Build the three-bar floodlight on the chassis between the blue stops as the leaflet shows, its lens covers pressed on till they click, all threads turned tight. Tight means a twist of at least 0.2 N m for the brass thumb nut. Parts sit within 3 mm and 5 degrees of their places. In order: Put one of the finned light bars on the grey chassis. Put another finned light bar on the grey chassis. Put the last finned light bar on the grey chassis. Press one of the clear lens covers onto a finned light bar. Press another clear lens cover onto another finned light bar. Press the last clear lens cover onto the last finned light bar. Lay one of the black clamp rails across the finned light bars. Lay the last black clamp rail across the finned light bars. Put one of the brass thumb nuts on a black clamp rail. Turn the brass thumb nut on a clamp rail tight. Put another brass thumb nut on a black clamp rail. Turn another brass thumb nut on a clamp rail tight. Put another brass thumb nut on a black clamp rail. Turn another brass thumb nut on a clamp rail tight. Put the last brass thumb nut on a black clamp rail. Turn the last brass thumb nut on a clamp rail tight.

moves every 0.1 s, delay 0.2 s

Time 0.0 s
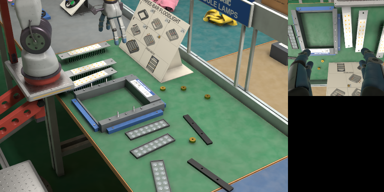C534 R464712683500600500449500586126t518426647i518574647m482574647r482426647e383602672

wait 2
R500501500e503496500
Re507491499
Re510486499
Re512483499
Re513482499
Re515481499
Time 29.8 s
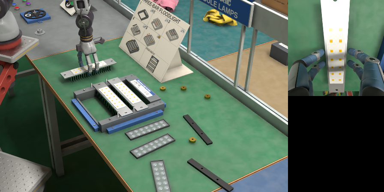C534 R432771715501600500554500416054t518466647i518536647m482536647r482464647e413617715

Rt500506498i500491498m500492498r500508498
Rt500520495i500473492m500473492r500527492
Rt500531489i500457482m500458482r500543482
Rt500534486i500453478m500454478r500547478
Rr500546478
Rt500532487i500455479m500456480r500544480
Rt500531488i500456480m500456481r500543481
Rm500457481r500542481
R500498500
R500491499t500530489i500456481
R501482498
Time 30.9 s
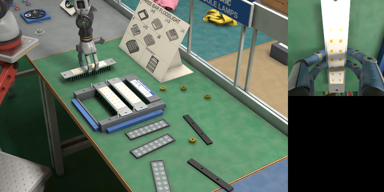C534 R432772715501600500554500416047t518469646i518532647m482532646r482469646e413617715

R502470494500497500500
R503462489500493500500
R504459479500486500500
R506462471500480501500t500529489i500457481m500458482r500541482
R509469460500474501500
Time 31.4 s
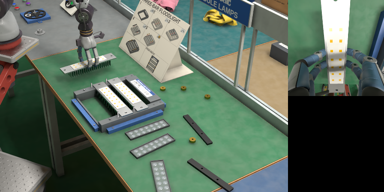C534 R433759712501600500559500419047t519469646i518532647m482532646r482469646e401606712

R511475454500470500500
R511483450500468500500
R511489451500467500500
R511494451500467500500
R510497451499467500500
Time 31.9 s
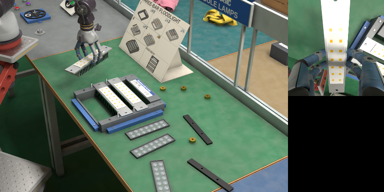C534 R438747691500600501590500456047t519469646i518532647m482532646r482469646e393602700

R510499451499467500500
R511499450499466500500
R512499447500466500500
R512499445500467499500
R512501443500470499500
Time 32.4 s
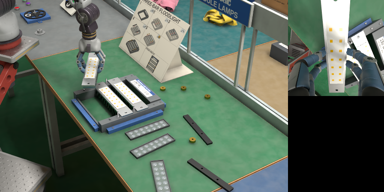C534 R443746666500600500599500512047t519469646i518532647m482532646r482469646e395607687

R512503445499475500500
R510510453499484500500
R507517465499493500500
R504524481
R503525493
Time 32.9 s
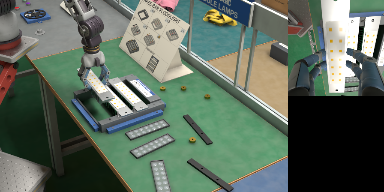C534 R448749640500600501586500551047t519469646i518532647m482532646r482469646e398616673

R501521500
R500514501
R499506501
hold
hold
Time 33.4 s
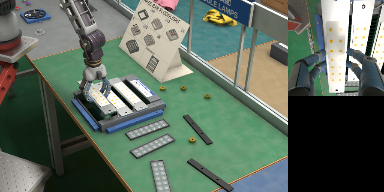C534 R449759637500600500586500552047t519469646i518532647m482532646r482469646e402622669

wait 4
R500500500
R499502500501499500500
R499504500
R499504499500499500500
R500505500
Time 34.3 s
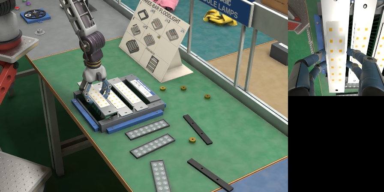C534 R449760637500600501585499552047t519469646i518532647m482532646r482469646e402623669

R500505500
R500505500
R500504500
R500504500
R500504500
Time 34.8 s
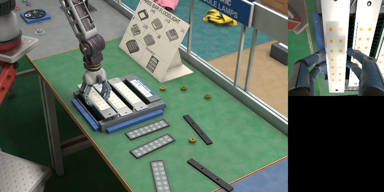C534 R449764637500600500585500553047t519469646i518532647m482532646r482469646e404625668

R500504500
R500505500
R500505500
R500505500
R499504500
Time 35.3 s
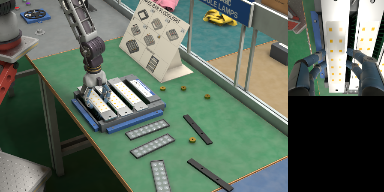C534 R449767637500600500585500553047t519469646i518532647m482532646r482469646e405627667

R500504500
R500503501
R500501500
hold
Rt500530489i500456480m500457481r500542481
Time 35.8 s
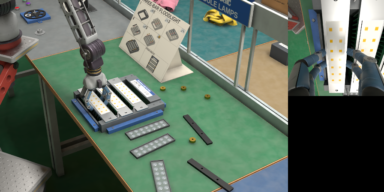C534 R449768637500600500585500553047t519469646i518533646m482532646r482469646e405628667

hold
R500502500t500523493i500465488m500466488r500533488
Rt500508499i500487498m500488498r500512498
R500501500t500499500i500500501m500500501r500500501
R500500500i500501500m500501500r500499500
R500499500
R500492500t500500499i500500499m500500499r500500499
R500484500t500498500i500502500m500502500r500498500
R500474500t500497500i500503500m500503500
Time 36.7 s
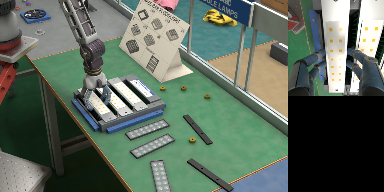C534 R449767637500600500585500553052t519467646i518535647m482535647r482466647e405628667

R500470500i500502500m500502500r500497500
R501471499r500498500
R501478499
R500488500
R500496500
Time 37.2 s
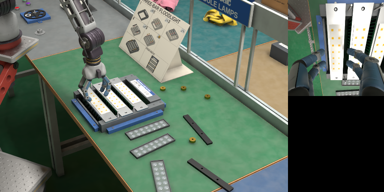C534 R449755636500600500585500553057t519464646i518537647m482536646r482464647e400620670

hold
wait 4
R500501500
hold
hold
hold
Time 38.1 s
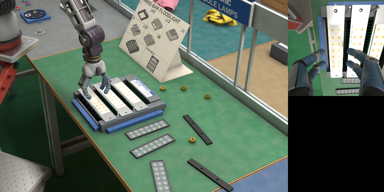C534 R449754636500600500585500553057t519464646i518537647m482536646r482464647e400619671

B499498500
B496494500
B491487500
B486480500
B481473500
B476466500
B472460500
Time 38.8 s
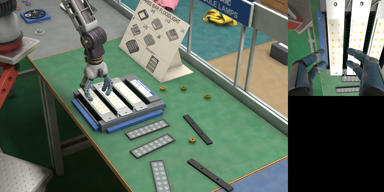C534 R453754631500600500585500553057t519464646i518537647m482536646r482464647e404619663

B468455500
B464451500
B462446500
B460442500
B457440500
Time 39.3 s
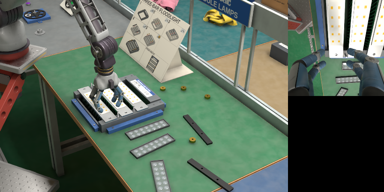C534 R466754608500600500585500553057t519464646i518537647m482536646r482464647e418619639

B455439500
B456437500
B456437501
B456438501
B456439500
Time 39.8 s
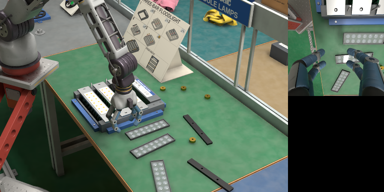C534 R485754576500600500585500553057t519464646i518537647m482536646r482464647e438619607

B458441500
B460444500
B464449500
B467453500
B470458500
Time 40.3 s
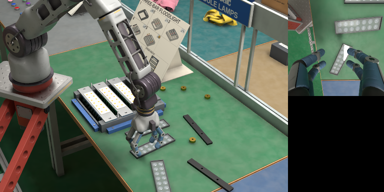C534 R504754545500600500585500553057t519464646i518537647m482536646r482464647e456619576

B474464500
B479470500
B484477500
B488483500
B493490500
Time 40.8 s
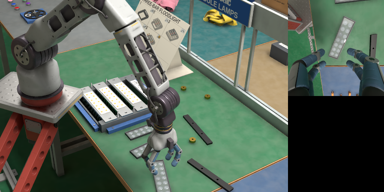C534 R516754525500600500585500553057t519464646i518537647m482536646r482464647e467619558

hold
hold
hold
hold
hold
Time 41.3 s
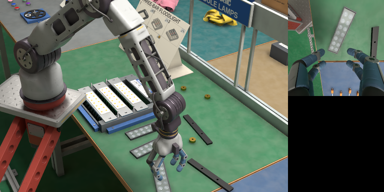C534 R518754521500600500585500553057t519464646i518537647m482536646r482464647e468619555

R498501507500501500500t500497500i500502500m500502500r500498500
R496501514500503500500
R494502522500508500500i500501500
R493503525500513500500
R493508525500516500500
R494513520500517500500
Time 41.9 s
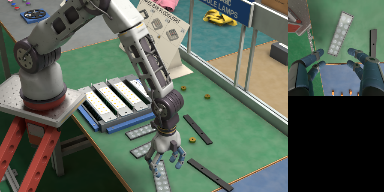C534 R516754527500600500589500546061t519461646i518538647m482538646r482462647e468617559

R496522516500518500500
R497528511500518500500
R498529507500514500500
R498525504500508500500
R499518502500504500500
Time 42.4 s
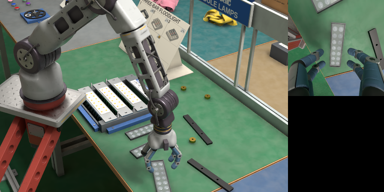C534 R514764536500600500598500518061t519461646i518538647m482538646r482462647e473621559

R500512500
R500506500500500500500
hold
R500500500
hold
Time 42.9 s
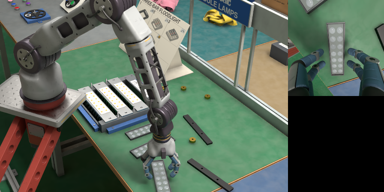C534 R514771536500600500599500513061t519461646i518538647m482538646r482462647e476625558

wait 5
R500500501
hold
hold
hold
R501505500500499500500
R502511499
R502515499500499500500
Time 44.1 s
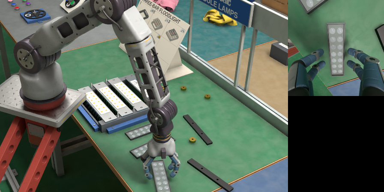C534 R514771537500600500599500513061t519461646i518538647m482538646r482462647e476625558

R501514499
R501511500
R500508500
R500504500
Ri500501500
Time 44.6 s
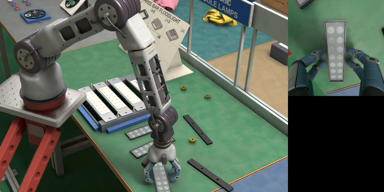C534 R514777536500600500599500514060t519461646i518538646m482538646r482462647e479630557

Rt500503500i500497500m500497500r500503500
Rt500507500i500493500m500493500r500507500
Rt500510500i500490500m500490500r500510500
Rt500503500i500493500m500494500r500507500
Rt500513498i500480496m500480496r500521496
Rt500523492i500466488m500467488r500533488
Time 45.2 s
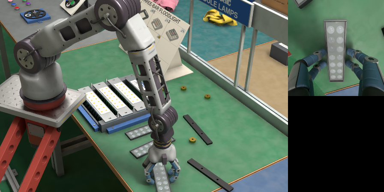C534 R515777536500600500599500514048t519469646i518533646m482532646r482467646e479630557

Rt500530488i500459482m500459482r500541482
Ri500460483r500540483
Rt500527489m500461483r500539484
Rt500527490r500538485
Ri500461484m500461484
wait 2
R499494501
R498484503
R498471508
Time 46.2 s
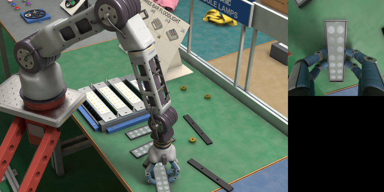C534 R514777536500600500599500514043t519471646i518530646m482530646r482470646e479630557

R496465516500499501500
R492463529500497500500
R489466540500496500500t500526490m500462484r500537485
R485472552500494500500
R484480559500493501500
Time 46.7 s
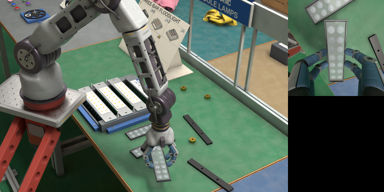C534 R511761547500600500598500517043t519471646i518530646m482530646r482470646e471615567

R482488564501492501500
R482494565501492500500
R481498566501492500500
R481499566500492500500
R481500565500491500500
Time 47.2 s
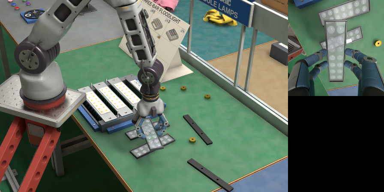C534 R502755578500600499595500530043t519471646i518530646m482530646r482470646e467606587

R481500565501491500500
R482500565501492501500
R482500566501492501500
R482500566501492500500
R482500565501493500500
